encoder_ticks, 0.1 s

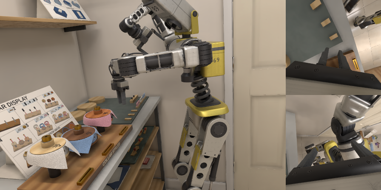R joints 163 20 -139 117 -4 108 144, 175 -161 393, -72 -24 -64, -69 19 70, 110. L joints 88 2 -93 85 88 -87 113, 403 -68 125, 0 1 -100, -50 87 0, 30. Torso joints 452. Base. Camera 370 1126 467, -7 -96 -26, -99 10 -11
3901,2278,465,3384,2006,3282,3689,110,3045,2071,986,3014,3046,1061,3331,30,452,0,0,2048

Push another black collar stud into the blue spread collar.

3901,2278,465,3384,2006,3282,3689,110,3045,2071,986,3014,3046,1061,3332,30,452,0,0,1975
